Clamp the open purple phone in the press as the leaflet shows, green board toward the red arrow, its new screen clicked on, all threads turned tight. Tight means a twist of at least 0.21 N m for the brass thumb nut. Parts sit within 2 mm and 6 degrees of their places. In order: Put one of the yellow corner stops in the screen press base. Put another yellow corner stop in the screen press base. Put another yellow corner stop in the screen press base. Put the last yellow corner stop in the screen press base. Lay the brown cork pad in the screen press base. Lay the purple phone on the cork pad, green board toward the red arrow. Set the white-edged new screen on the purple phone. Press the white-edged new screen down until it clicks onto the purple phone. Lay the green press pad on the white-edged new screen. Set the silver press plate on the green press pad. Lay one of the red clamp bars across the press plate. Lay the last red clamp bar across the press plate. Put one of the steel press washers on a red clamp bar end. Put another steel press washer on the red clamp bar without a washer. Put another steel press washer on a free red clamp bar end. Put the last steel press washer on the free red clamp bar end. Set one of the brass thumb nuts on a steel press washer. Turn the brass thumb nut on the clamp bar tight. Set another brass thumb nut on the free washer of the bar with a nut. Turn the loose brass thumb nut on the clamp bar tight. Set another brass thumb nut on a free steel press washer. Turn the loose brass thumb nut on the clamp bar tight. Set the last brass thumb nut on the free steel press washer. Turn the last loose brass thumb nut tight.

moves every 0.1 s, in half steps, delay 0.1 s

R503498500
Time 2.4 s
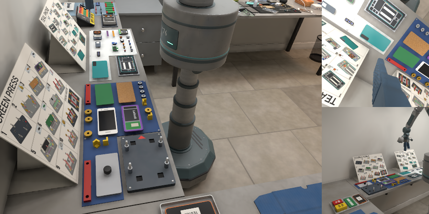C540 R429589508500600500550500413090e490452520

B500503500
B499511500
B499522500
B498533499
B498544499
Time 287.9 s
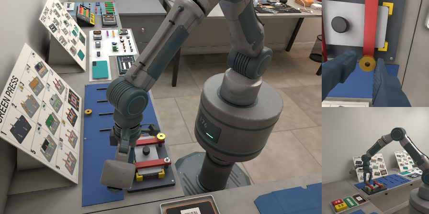C540 R485652356500600496512496401033e542531411

R518498506500380500500
R517496508500380500500
R514496511500382500500
R512498514501382498500
R508498519501380498500
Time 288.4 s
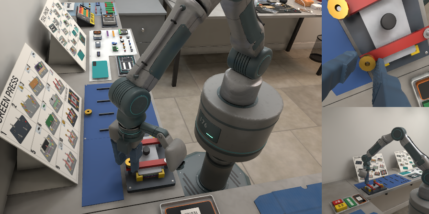C540 R489653358503600498592496462033e542531412

R507498521500380500500
R502496520500382500500
R500496520502382501500
R495498516502380501500
R493498515500384500500
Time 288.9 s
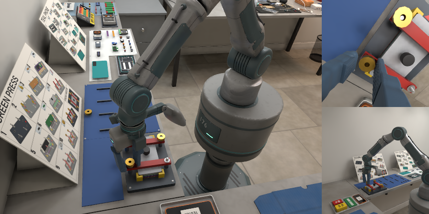C540 R490653362503600502578496562033e543530413

R491498511500404500500
R491498505500428500484
R496498502502460501500
hold
hold
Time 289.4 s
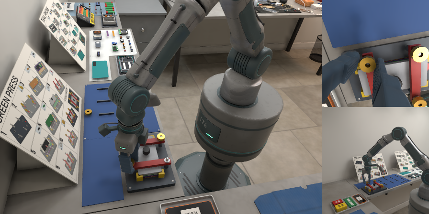C540 R487653364501600504524496597026e542530413

R502496504500500500500
hold
R503496502499508502500
R507496501499548502500
R509496495498590499500
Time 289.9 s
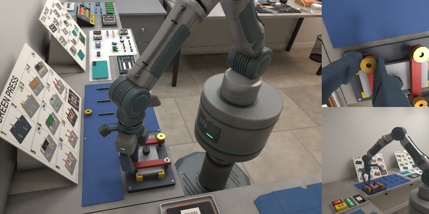C540 R487653363501600504528496596025e542530412

R510496490498614499500
R509496489498618499500
R504496488498616499500
R501496488498616499500
R499496489497616500500
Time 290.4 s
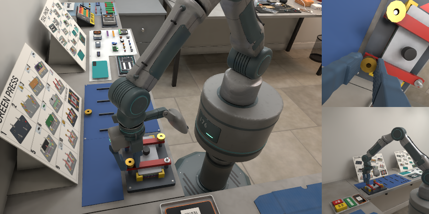C540 R489653361504600502596496529025e542531412

R496496489497616500500
R493496489497616500500
R490496490499616502500
R488496493499616502500
R485496496499616502500
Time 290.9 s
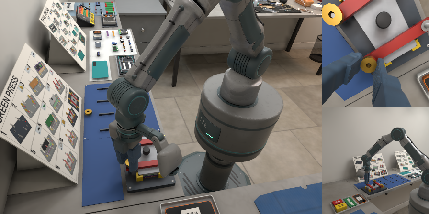C540 R488653358503600498573496432025e542531412

R486496499499616502500
R485496503499616502500
R485496506499614502500
R485496509499614502500
R487496510499616502500
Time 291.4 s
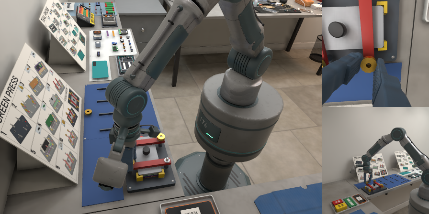C540 R484653357499600496479496402025e541531412

R489496514500616500500
R492496517500616500500
R495496516502616501500
R498496519502616501500
R501496518502614501500
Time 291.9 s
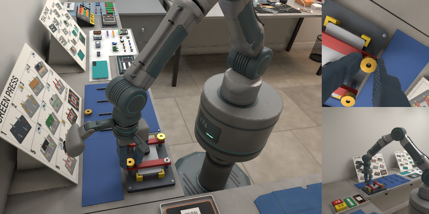C540 R483653360496600499405496469025e541531412

R504496518502614501500
R506496515500608500500
R506496512500570500500
R502496507502528501500
R501496506
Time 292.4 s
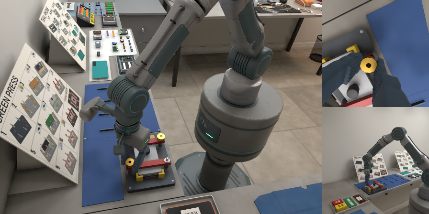C540 R483653363496600502413496548025e542531413

hold
R501496506500498500510
R501496506500498500508
hold
hold
hold
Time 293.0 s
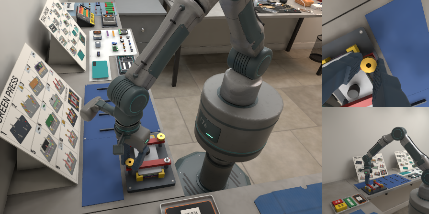C540 R483653363496600502413496549025e542531413

hold
R500498503500496500500
R497498500500474500500
R492498497500448500500
R492498494502418501500
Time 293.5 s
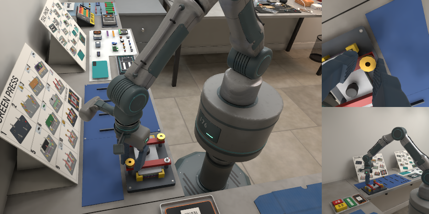C540 R483653363496600502410496543033e542531413

R496498489502396501500
R498498486500384500500
R502496484500382500500
R504498485500382500500
R508498486497382500500
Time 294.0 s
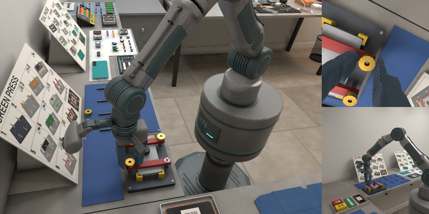C540 R482653360496600499410496456033e541532412

R511498489498382499500
R515496491498382499500
R516496492500382500500
R517498498500384500500
R519498502500384500500
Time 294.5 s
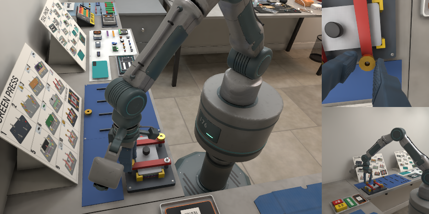C540 R484653357499600496494496400033e541532411

R519498505498382499500
R517496508498382499500
R514496511500382500500
R512498514500382500500
R510498516500382500500
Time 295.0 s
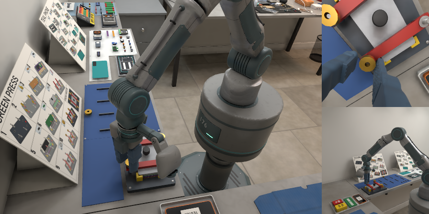C540 R489653358503600497583496445033e542531412

R506498518500384500500
R504496518502384501500
R501498518502382501500
R498498519502382501500
R494498518500382500500
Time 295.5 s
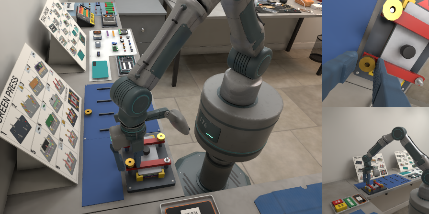C540 R490653361503600501589496545033e543530412

R490496515500382500500
R489496511502382501500
R487498507502386501500
R488498503502404501500
R492498501500428500484
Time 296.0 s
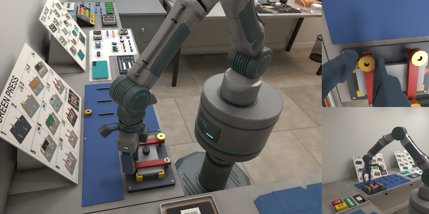C540 R487653365501600504506496600033e542530413

R497496500499460502500
hold
hold
hold
hold
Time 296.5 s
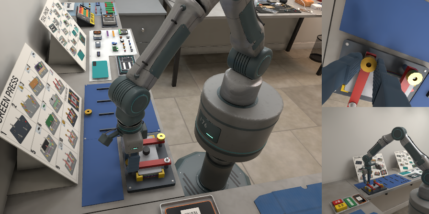C540 R486653364499600504472496596025e542530413

R502496504500510500500
R506496502500550500500
R513496500500596500500
R514496498500622500500
R512498494498626499500
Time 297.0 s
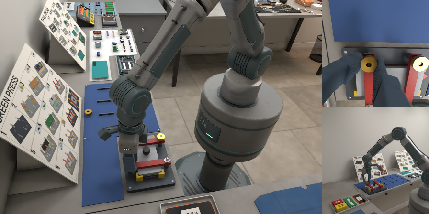C540 R487653364500600504516496599025e542530412

R511498493498624499500
R507496491498624499500
R504496488498624499500
R501496488498626499500
R497496488498626499500
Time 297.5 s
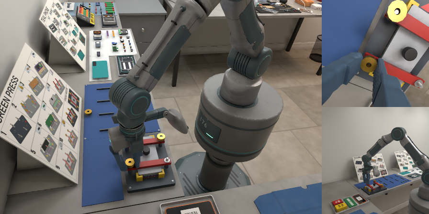C540 R489653361504600502596496529025e542531412

R494496488498624499500
R492496491497624500500
R489496491497624500500
R487496494497624500500
R486496499499624502500
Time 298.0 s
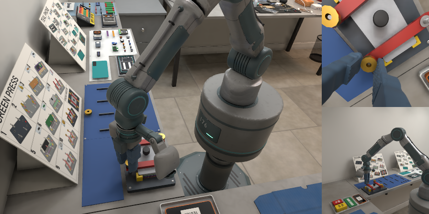C540 R487653357503600497568496427025e542531411

R486498502499626502500
R485496506499626502500
R485498509499624502500
R487498510499624502500
R490498513500624500500
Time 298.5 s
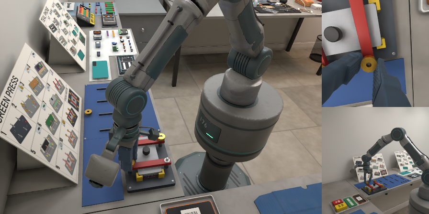C540 R484653358499600496464496407025e541532412

R493498515500624500500
R495498516500624500500
R499498517500624500500
R502498517502624501500
R505498517502616501500
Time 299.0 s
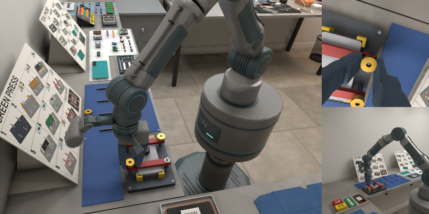C540 R483653361496600499401496490025e541531412

R504496511502576501500
hold
R499496504500504500500
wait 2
R500496503500498500510
R500496503500498500508
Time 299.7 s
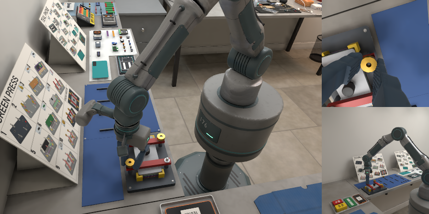C540 R483653363496600501406496535025e542531413

hold
hold
R500498503500496500500
R497498500500474500500
R492498497500448500500
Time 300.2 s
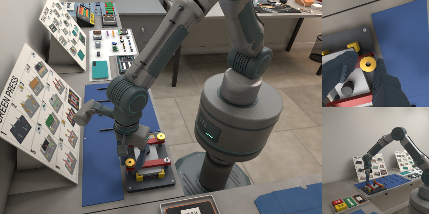C540 R483653363496600501406496534033e542531413

R495498491500418500500
R497498488500394500500
R501498486499382502500
R504498485499380502500
R508496486499382502500
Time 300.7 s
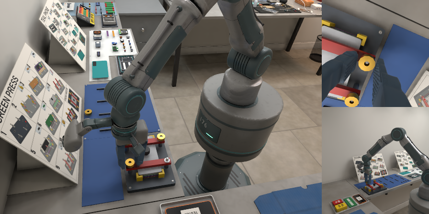C540 R482653360496600499408496460033e541532412

R510496487500382500500
R513498490500380500500
R516498492498380499500
R518498496498382499500
R517496501500382500500
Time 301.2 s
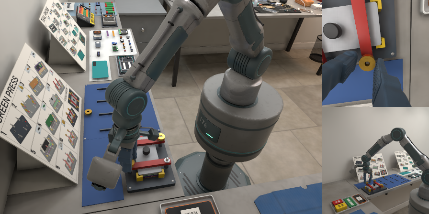C540 R484653357499600496490496401033e541532411

R519498505500380500500
R518498506500380500500
R514498511500382500500
R513496513501382498500
R512496517501380498500
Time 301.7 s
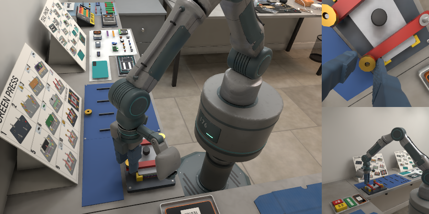C540 R488653357502600497582496443033e542531411

R508498519500380500500
R504498521500382500500
R500498520500382500500
R496496518500380500500
R493496515502384501500
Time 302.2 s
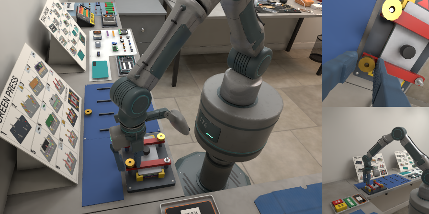C540 R490653362504600501590496544033e542530412

R493496509502404501500
R493498505502428501484
R496498502500460500500
R499498502
hold
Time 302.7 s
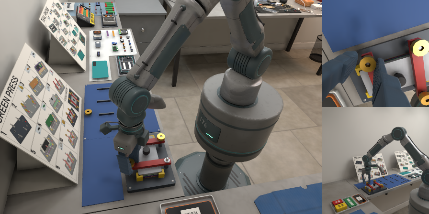C540 R488653363502600504535496594030e542531412

hold
hold
R502498504500508500500
R506498499500548500500
R508498493500594500500
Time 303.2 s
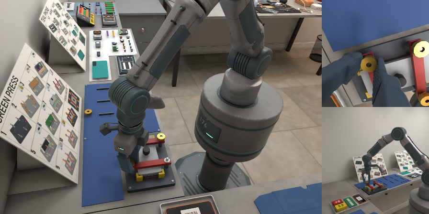C540 R488653363502600504536496593025e542531412

R507498491500620500500
R506498489500624500500
R501498488500624500500
R499498489500624500500
R496498489498624499500
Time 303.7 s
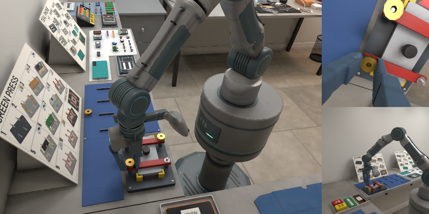C540 R489653360504600501597496523025e542531412

R493498489497624500500
R489498491497624500500
R487498494497624500500
R487498497499624502500
R484498500499624502500
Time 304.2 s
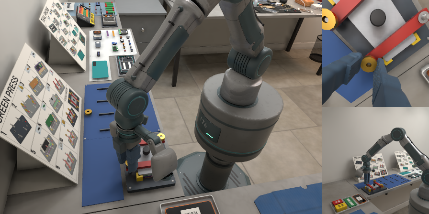C540 R487653357503600497564496423025e541532411

R485498503499624502500
R485498506499624502500
R487498510499624502500
R489498514499624502500
R490498515500624500500
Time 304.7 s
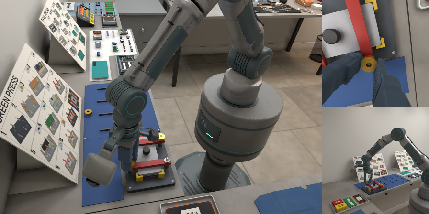C540 R484653358498600496459496409025e541532412

R495498516500622500500
R498498519500622500500
R501498518502624501500
R505498517502624501500
R506498515500616500500
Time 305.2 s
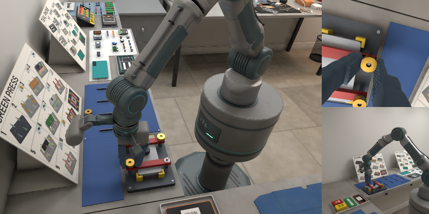C540 R483653361496600500400496495025e541531413

R504498511500574500500
R502498507502530501500
hold
hold
R499498504500498500510
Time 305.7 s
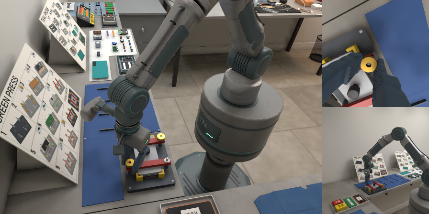C540 R483653363496600502413496549025e542531413

R499498504500498500508
hold
hold
R502496501500496500500
R498496499500474500500
